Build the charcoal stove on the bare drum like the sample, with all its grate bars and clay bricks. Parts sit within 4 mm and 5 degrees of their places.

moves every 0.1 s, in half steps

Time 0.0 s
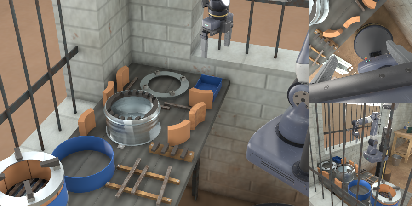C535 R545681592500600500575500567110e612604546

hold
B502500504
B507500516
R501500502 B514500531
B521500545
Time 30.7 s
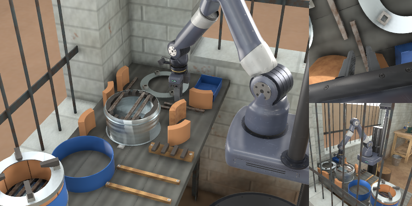C535 R513756625500600499538501593025e546623595

R492566503
R498542501503500500474
R500518500
hold
hold
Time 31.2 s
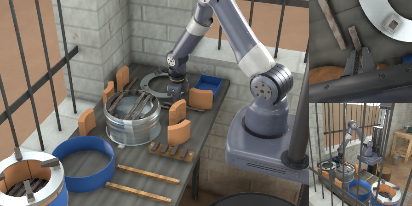C535 R513764625500600500538500593011e540630600

hold
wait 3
R498470497500498500500
R490440493500492500500
R474410482500478500500
R457392472498466501500
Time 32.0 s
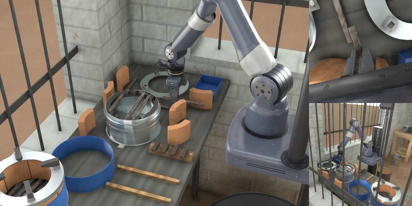C535 R510752623500600500530499595011e544623593

R448386466498458501500
R443388462500454500500
R439394460500452500500
R435394458500450500500
R432398458498446501500
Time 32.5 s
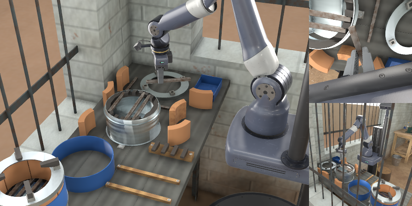C535 R494722613500600501487499599011e552613578

R430402454498442501500
R425410451500440500500
R416416445500434500500
R411434441500428500500
R405452438498426501500
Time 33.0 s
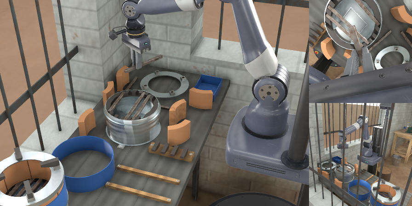C535 R472699598500600500432500573011e547614571

R416496442498434501500
R434542454498446501500
R459588471501464502500
R482614488501484502500
R498618497
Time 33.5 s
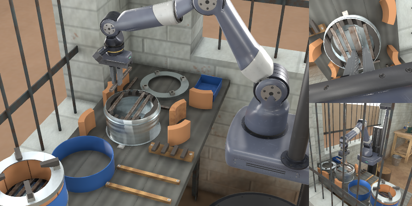C535 R456713588500600500407500538011e532623569

R503606500500500500500
R506578501500500500500
R506546501
R504520502
hold
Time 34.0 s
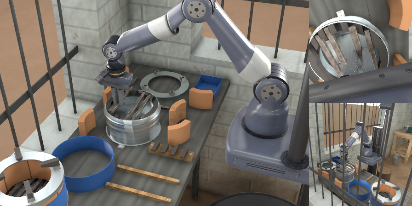C535 R456732587500600499407500538011e526629571

R503498500
hold
hold
hold
R503496500
hold
R503496500
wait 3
R504500499
R504506499503500500500
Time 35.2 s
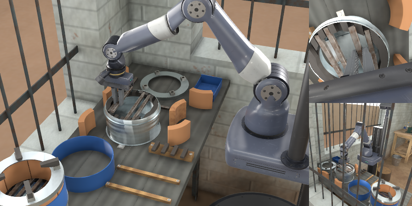C535 R456732587500600499407500538011e526629571

R503508498
R502508499
R503508500
R503510500
R503510500
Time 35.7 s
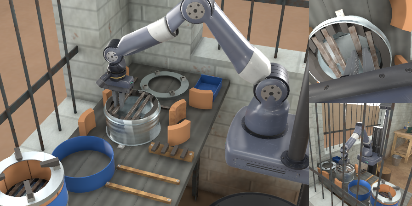C535 R456735587499600500407499538011e525630571

R503508500
R503508500
hold
hold
hold
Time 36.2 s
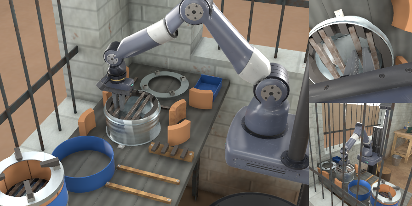C535 R456737587499600500407499538011e524631571

R503498500500500500510
R503498500500500500504
hold
hold
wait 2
R501480509
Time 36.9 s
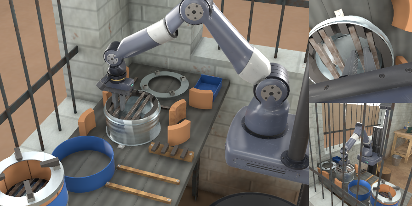C535 R456737587500600500407499538015e524631571

R504464522
R507462561500500500500
R513474599500500500535
R515484620
R514492625
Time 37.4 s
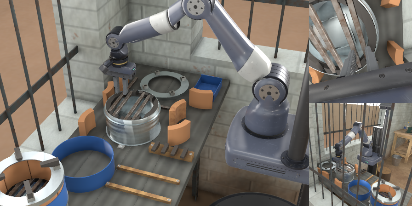C535 R458730607499600500407499538027e527630580

R514502625
R517510626
R516516624502502499500
R516520624
R516524624
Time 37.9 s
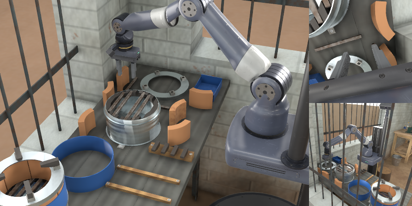C535 R462733641500600500408500538050e526641598

R515526623
R512528612500500500500
R513526599
R510518572
R506512545
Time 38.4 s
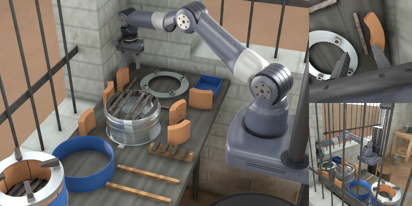C535 R466740670501600500408501538050e525661614

R502504520
hold
R502498499
hold
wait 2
R500498497
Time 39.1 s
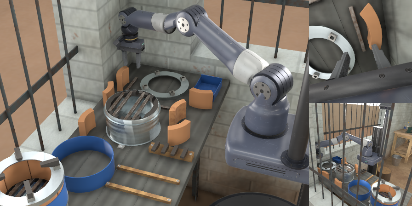C535 R466741673501600500408500538050e525663615

hold
R499498498
hold
hold
hold
R499492488500502500468
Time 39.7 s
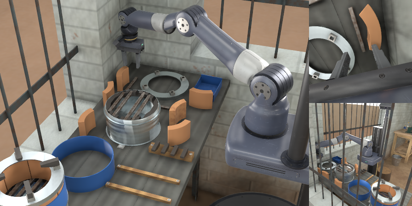C535 R465741672500600500408500538050e525664615

R495490479
R491524474
R494566477
R497588485498500501500
R499584491
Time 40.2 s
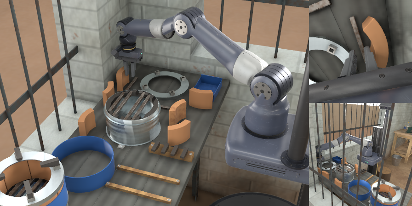C535 R463752667500600500408501539018e522666614

R500564497
R502540499
R502518499
R502504499
hold
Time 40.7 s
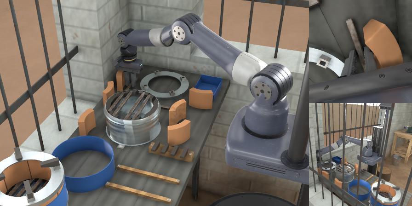C535 R463763667500600500408500539018e521671615

R502498499500500500481
hold
hold
hold
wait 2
R502472496
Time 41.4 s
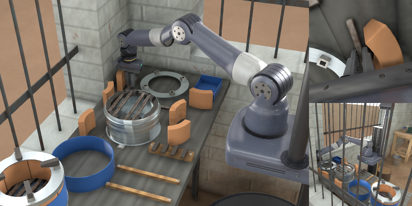C535 R463762667500600499408501539011e521671615

R503444488
R508416467
R515404442
R521404420
R525416408500498500500
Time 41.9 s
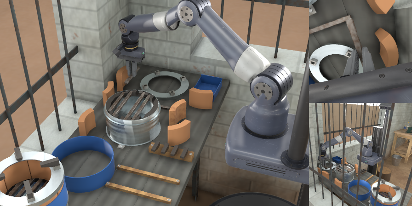C535 R467740652500600500408500539011e526649606

R524426401
R527434394
R528446388
R528456386
R532470383
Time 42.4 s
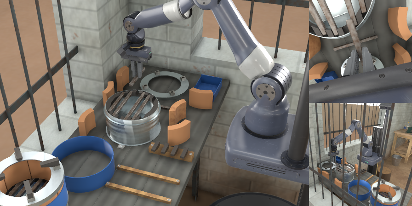C535 R474725623499600500408499538011e536626587

R532484381500498500500
R531500379
R529512380
R529520393
R525526405
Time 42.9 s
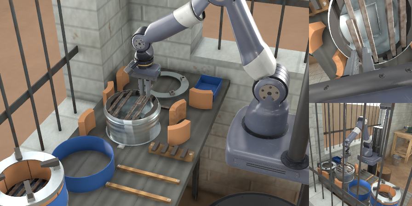C535 R481728591499600501407499538011e543616572

R517526435
R510522466
R505512486
hold
hold
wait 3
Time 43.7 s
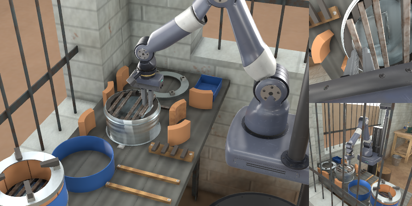C535 R483732584500600500407500538011e543616568

R502500503
hold
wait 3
R500500500
R500504500498500501500
R502506499
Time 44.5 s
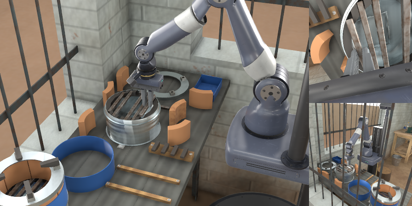C535 R483733585499600500407499538011e542616569

R503508500
R503510500
hold
hold
hold
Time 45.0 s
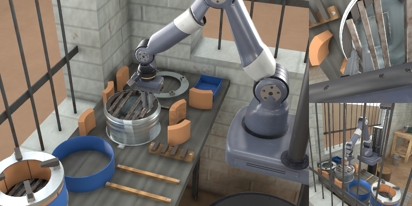C535 R483735584499600500407499538011e541617569

R500498500500500500510
R500498500500500500504
hold
R503500500
hold
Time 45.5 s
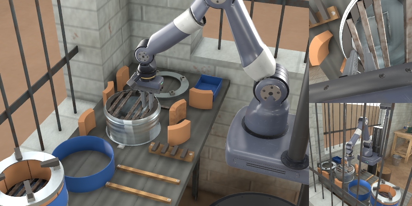C535 R483735584499600500407499538015e541617569

hold
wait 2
R506480508498508501500
R512462516497520502500
R523460532495542504500
R532470548492564506535
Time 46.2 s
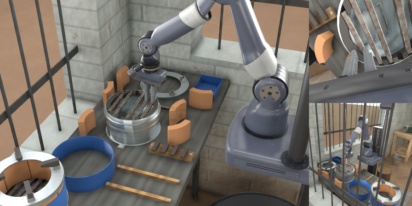C535 R486728589497600497418499558015e546614570

R538478559490576507500
R539488561491578509500
R539498561494576512500
R540508562495576511500
R539514563497576512500
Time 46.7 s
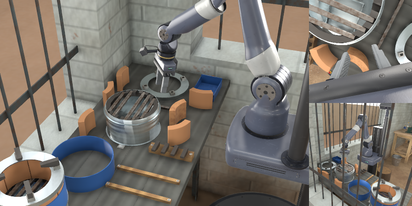C535 R497727606484599497479500598050e556611575

R537518562499576513500
R535520556501568512500
R531520549501560509500
R523514538502546506500
R515510524501528504500
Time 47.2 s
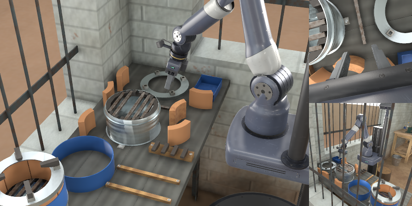C535 R504732620476597508533500594050e560611580

R508504511501512502500
hold
hold
hold
hold
R486522505500500500476
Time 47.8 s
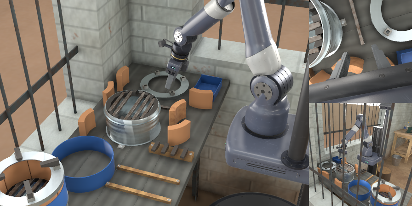C535 R505733620476597509536500593050e560611580

R469550512
R451576521501502502500
R443592524
R448592520500502500500
R460580517
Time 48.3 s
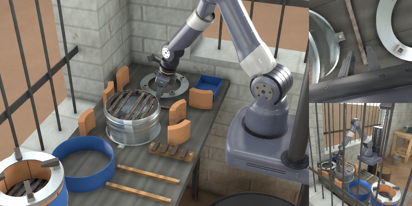C535 R493753626476597510538500593026e541625593

R480558510
R494538502501500502474
R500518500
hold
hold
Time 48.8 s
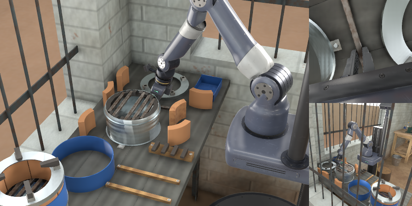C535 R490763627476597510538500593012e535632597

hold
hold
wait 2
R502472499
R499440498500502500500
R495406494498508501500
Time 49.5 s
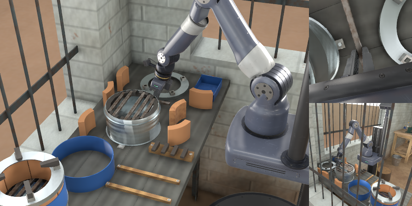C535 R489755627476597510539500592011e538628594

R489388485498518501500
R480380472500532500500
R471390457500546500500
R463412445500562500500
R457434437500570500500
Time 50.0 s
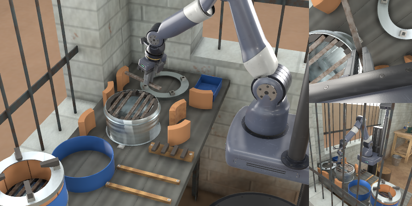C535 R482727616483597519573500568011e549615577

R451458432500576503500
R450482428500582503500
R450506425498584501500
R452520424498584501500
R456528428501578502500
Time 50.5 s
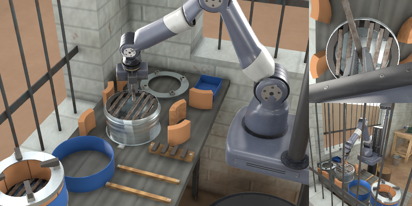C535 R468726595501597525600500498011e537619568

R461532437501570502500
R470528452500554503500
R481518467498536501500
R493508483498518501500
R499502496
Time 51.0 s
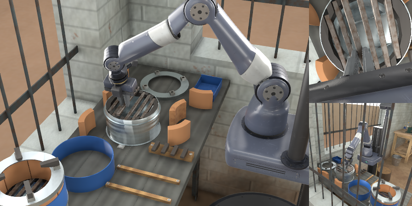C535 R462732585509597523593500462011e526628564

hold
hold
R503498500502500499500
R504500499
R505504496
R504508499
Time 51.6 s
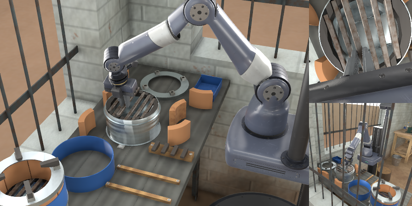C535 R462732585509597524593500462011e526628563

R503510500
R503508500
R503508500
R501508502
R501508502
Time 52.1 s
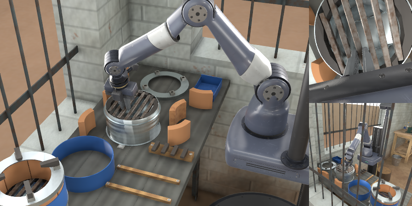C535 R462736585509597524593500462011e524629563

R503506500
hold
hold
hold
R503500500500500500510
R503500500500500500504
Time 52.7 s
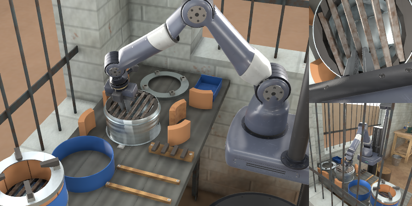C535 R462737585509597524593500462015e524630563

hold
hold
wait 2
R498476494498496501500
R493456480497486502500
R481454447490460503500
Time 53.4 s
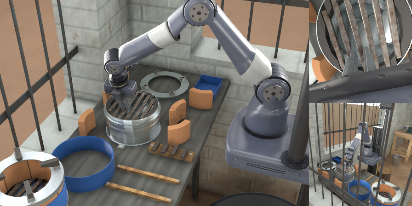C535 R462732583508597523594501467015e526627563

R468466412484434502535
R463488394481420501500
R463512391479418498500
R468528397479422495500
R473534408481430494500
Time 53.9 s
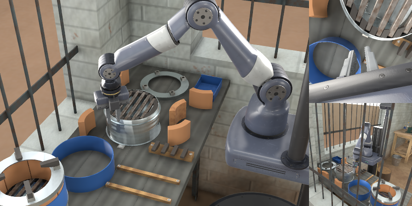C535 R452731556498600507593500536026e525628554

R481528432486448495500
R488520457492466496500
R495510479496482498500
hold
hold
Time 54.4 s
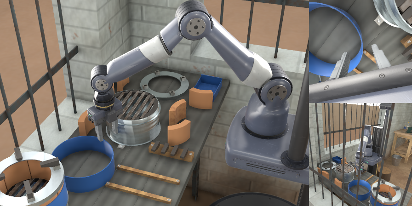C535 R448736545500600500579500561050e520633551

hold
hold
hold
R504496502
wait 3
R499518513500500500471
